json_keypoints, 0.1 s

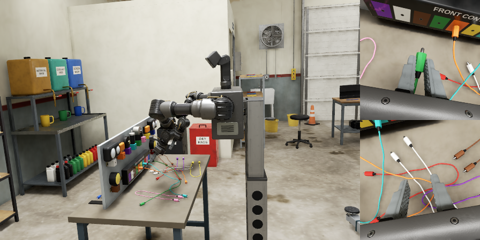R 468 -320 984, 50 0 -87, 0 -100 0, 33. L 550 -50 971, 59 -5 -81, -8 -100 0, 14. Base. Camera 23 1906 1584, 16 -97 -17, -99 -15 -5
{"right": {"points": [408.0, -320.1, 1088.1, 467.7, -293.4, 984.0, 467.8, -346.8, 984.1]}, "left": {"points": [479.6, -44.1, 1068.0, 548.7, -66.7, 971.0, 551.4, -32.6, 971.0]}, "base": [0.0, 0.0, 0.000]}

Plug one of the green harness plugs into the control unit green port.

{"right": {"points": [408.2, -319.5, 1088.2, 467.9, -292.7, 984.1, 468.0, -346.2, 984.1]}, "left": {"points": [504.0, -80.8, 1016.4, 574.0, -99.2, 919.8, 575.8, -71.4, 919.7]}, "base": [0.1, 0.0, 0.000]}
